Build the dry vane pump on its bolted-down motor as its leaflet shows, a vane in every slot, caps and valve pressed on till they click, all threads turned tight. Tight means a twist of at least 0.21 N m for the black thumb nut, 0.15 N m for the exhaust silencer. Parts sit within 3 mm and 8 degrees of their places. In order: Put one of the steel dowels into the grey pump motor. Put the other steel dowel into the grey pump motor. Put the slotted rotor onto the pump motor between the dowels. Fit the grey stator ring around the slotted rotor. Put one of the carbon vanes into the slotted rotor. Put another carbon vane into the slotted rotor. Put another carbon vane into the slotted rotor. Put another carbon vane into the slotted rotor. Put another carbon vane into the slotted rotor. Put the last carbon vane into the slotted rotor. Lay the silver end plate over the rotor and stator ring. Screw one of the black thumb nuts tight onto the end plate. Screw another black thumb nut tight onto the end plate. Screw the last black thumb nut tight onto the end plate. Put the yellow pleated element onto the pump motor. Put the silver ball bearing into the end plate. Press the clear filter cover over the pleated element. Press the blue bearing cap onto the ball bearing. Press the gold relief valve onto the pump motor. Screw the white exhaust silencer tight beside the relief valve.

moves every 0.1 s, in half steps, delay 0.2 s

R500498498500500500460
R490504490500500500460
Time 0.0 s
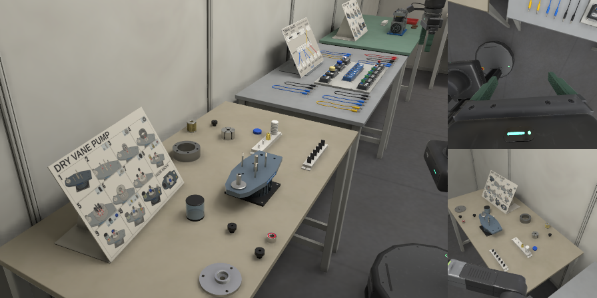C529 R712618683500600500521500598110e716537593

R472512477500500500460
R447522457500500500460
R425534439500500500460
R413542432500500500466
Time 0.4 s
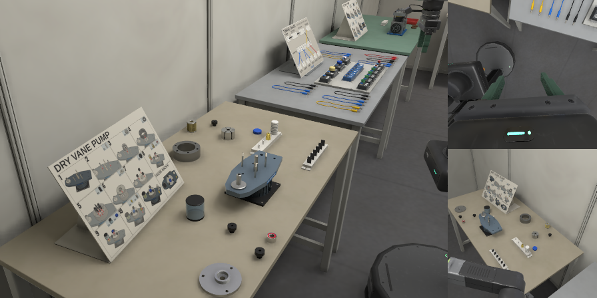C529 R706621678500600500521500598060e716537590

R409544430
R409544428
R411544428
R413542432
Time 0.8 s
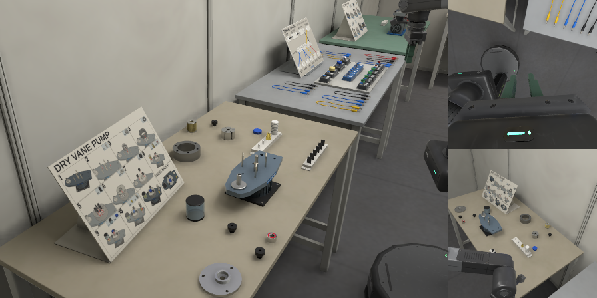C529 R686631662501600500521500598026e715536583

R419540435500500502500
R435532449
R457522467
R478512482
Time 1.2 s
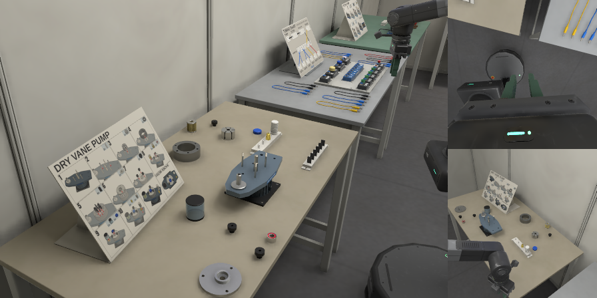C529 R670639650501600500521500598026e713536581

R492502492
hold
hold
hold
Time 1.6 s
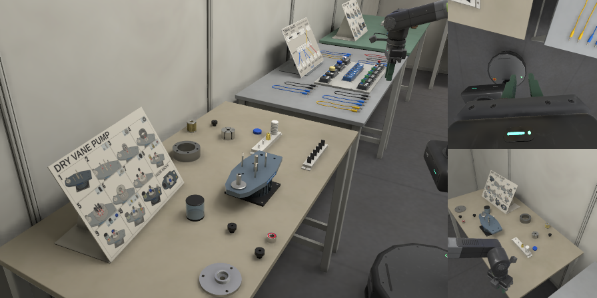C529 R666641647500600500521500598026e711536581

R500494500
R500480500e500482500
R500464498e500464500
R500460498e498456500
R500466498e498460502
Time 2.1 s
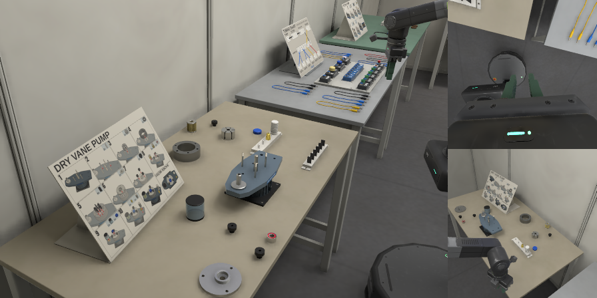C529 R666638647500600500521500598026e712532581

R500478500e498474502
hold
hold
hold
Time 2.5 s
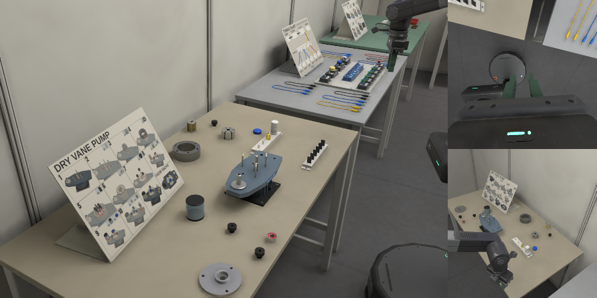C529 R666632647500600500521500598026e711526581

hold
hold
B501501500
B504504498
R500498498 B509510496
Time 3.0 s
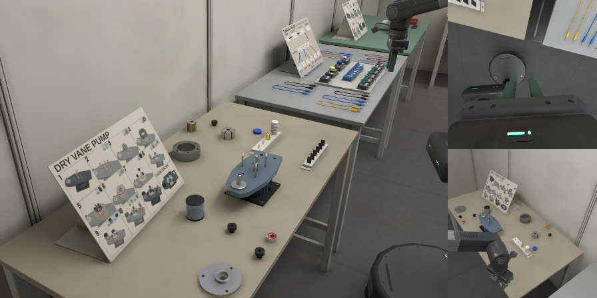C529 R666632647500600500521500598026e711526581

B515516493
B520521491
B525525489
B529530487
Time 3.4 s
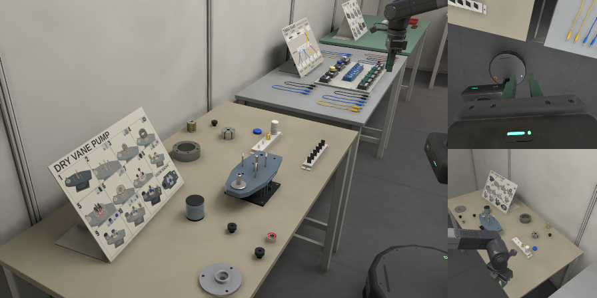C529 R663632645500600500522500598026e707526578

B533534485
B537538484
B540541483
B543544481
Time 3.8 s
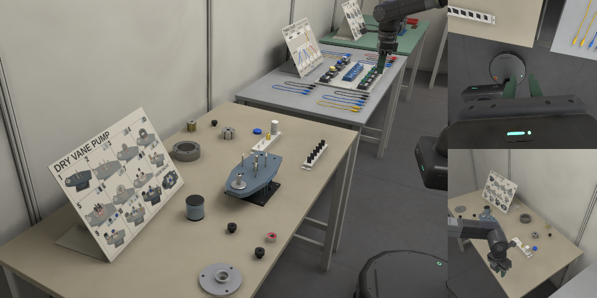C529 R649632636500600500526500596026e687526566

B545546480
B547548479
B549549478
B549549478
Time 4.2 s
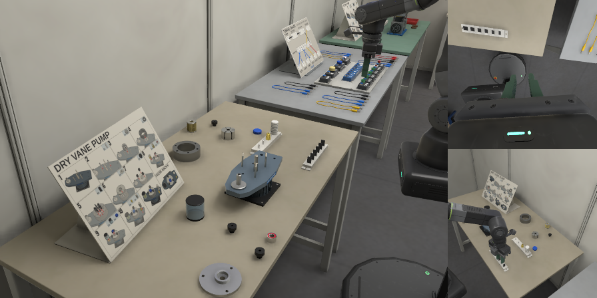C529 R629632626500600500532500595026e663526554

B549549479
B549549479
B547549479
B545547480
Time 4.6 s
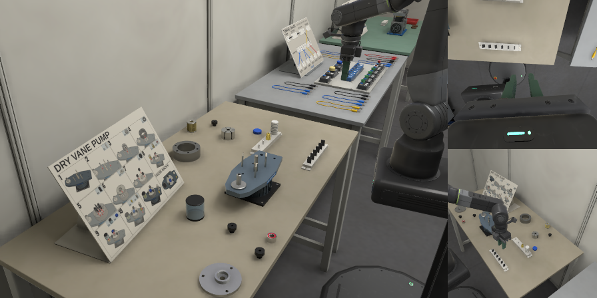C529 R610632618500600500538500593026e643526545

B543544481
B541541482
B538538483
B534535485
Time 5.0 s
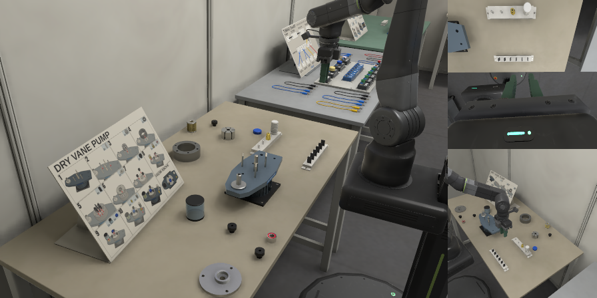C529 R586632609500600500544500590026e611526533

B529531487
B525526489
B520521491
B515516493
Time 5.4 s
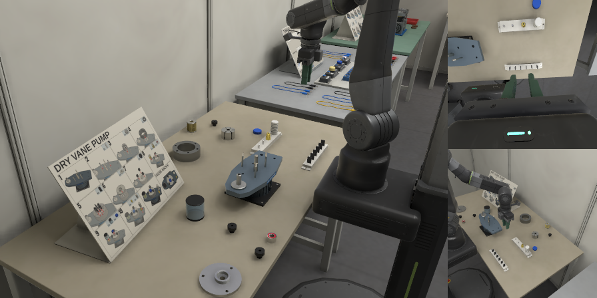C529 R571632604500600500548500588026e594526528

B510510495
B506505497
hold
hold
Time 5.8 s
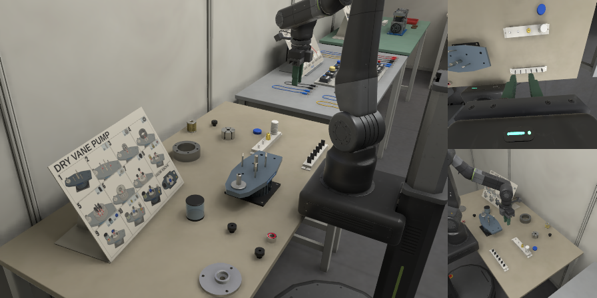C529 R564632602500600500550500587026e587526526

hold
hold
R497504499
R489522499
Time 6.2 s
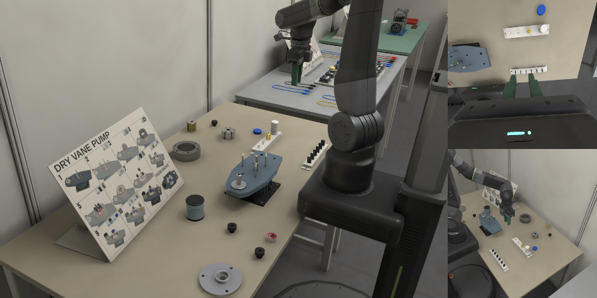C529 R565632603500600500550500587026e587526526

R477546501
R459578503
R446602504
R442612505
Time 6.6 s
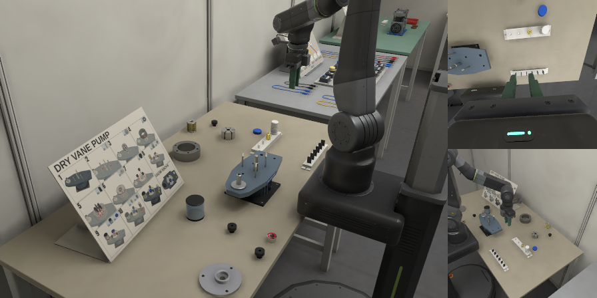C529 R561639603500600500550500587026e582528533

R442612505
R442612505
R442612503
R444606504501498502500
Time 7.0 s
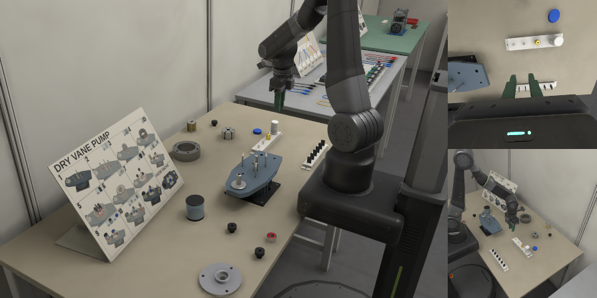C529 R548664604500600500550500587026e566536551

R451596504
R465570502
R478542499
R491518499
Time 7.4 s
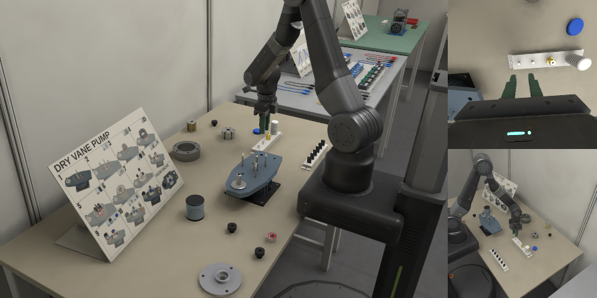C529 R537687605500600499549500587026e551548564

hold
hold
hold
hold
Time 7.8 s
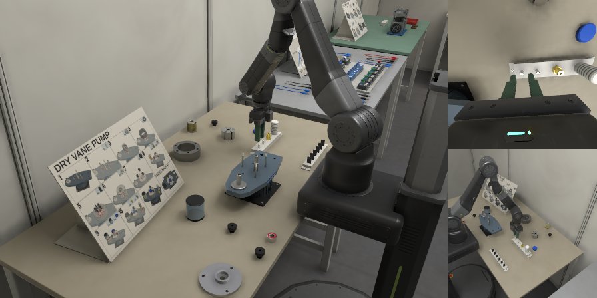C529 R535690606500600500549500587026e549550565

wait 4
R501498497
hold
hold
R501508496
R502518493
R501528496
R501532497502500499500
R501528497
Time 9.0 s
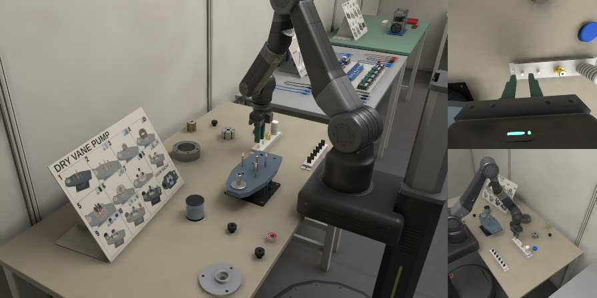C529 R535693605500600500549500587026e547552567

R501518497500500500500
hold
hold
R499498498500500500474
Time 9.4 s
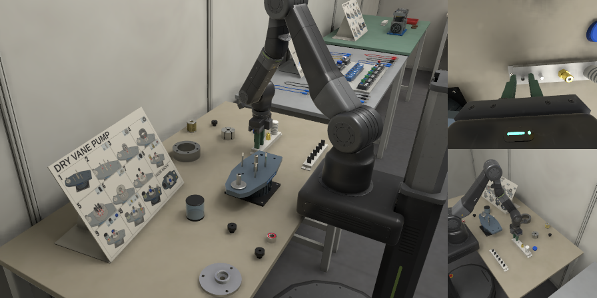C529 R535699605500600500549500587026e545555569

hold
hold
hold
hold
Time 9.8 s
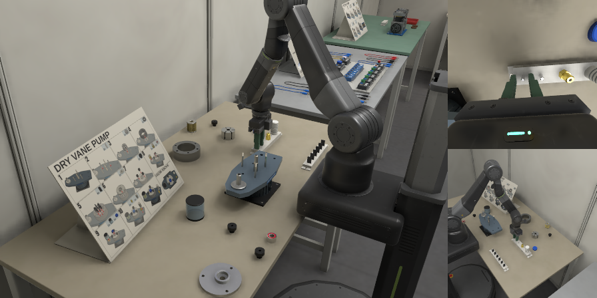C529 R535699605500600500549500587026e544555569

hold
R501498497
hold
hold
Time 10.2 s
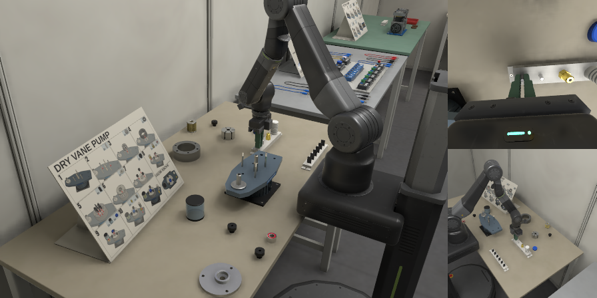C529 R535699605500600500549500587007e544555569

R501474497
R499446492
R496424463
R489416430
R484428404
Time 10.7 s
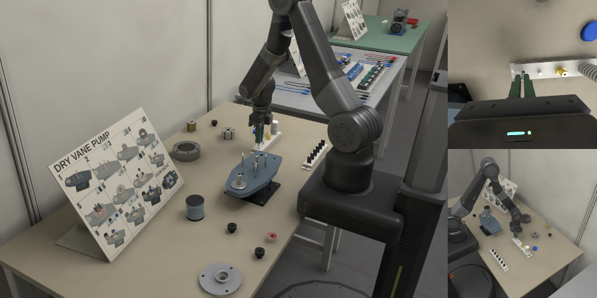C529 R534689602500600500549500587007e549548562

R481446388
R478460381
R480470380
R481476384
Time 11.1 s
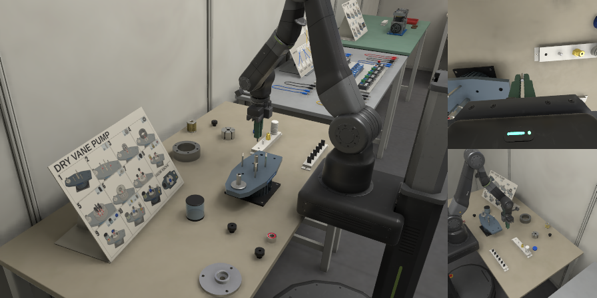C529 R530676578500600501549499587007e555536540

R484482391
R486498410
R489516430
R493528460
